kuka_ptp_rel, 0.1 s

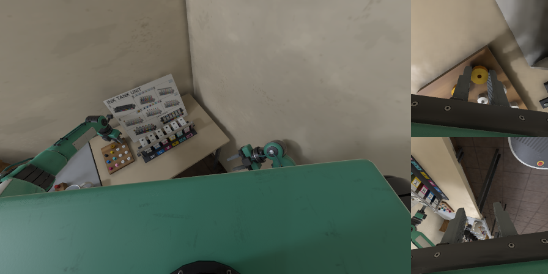R joints -21 24 -4 130 -120 87 -101, 316 -159 185, 4 67 -74, -82 -40 -41, 44. L joints 37 47 -54 58 64 -68 -10, 591 513 33, -1 -1 -100, -28 -96 1, 25. Torso joints 854. Base. Head -6 61. Camera 120 -6 828, 49 -5 -87, -11 -99 0

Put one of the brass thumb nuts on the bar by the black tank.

L: PTP_REL {A1 -0.70, A2 1.00, A3 0.60, A4 3.00, A5 -0.43, A6 -0.97, A7 5.87}
L: GRIP(0.3)
